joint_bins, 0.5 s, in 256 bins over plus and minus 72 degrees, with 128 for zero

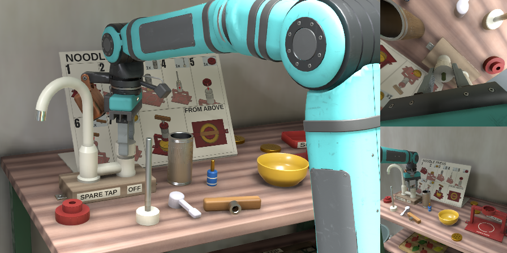R joints 8 8 95 0 77 -47, 731 -97 97, 0 0 -100, -63 78 0, 42. Camera -228 665 515, 68 -68 -29, -70 -72 4

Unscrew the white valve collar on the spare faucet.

128 128 128 129 127 166 122
